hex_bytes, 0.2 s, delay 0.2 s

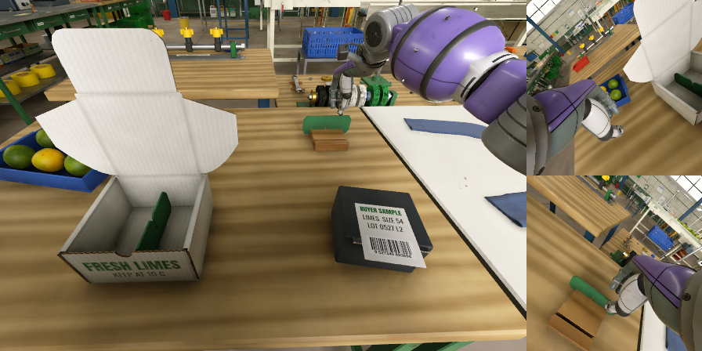R 202 268 592, 0 100 0, -12 -1 99, 24, tips 15 27 124, 21 66 125, 4 66 125, -13 67 122. L -410 165 199, 1 100 0, -5 0 -100, 24, tips 15 -27 124, 21 -66 125, 4 -67 125, -13 -67 121. Base. Head -12 41. Camera 358, 0 66 76, 100 0 0

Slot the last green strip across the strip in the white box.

8017F884180E80280ECBD7FE82B7FE8007D98008017CD8018007C7800800800800800800800BF0800800800800800800800800800800800800800800800800800
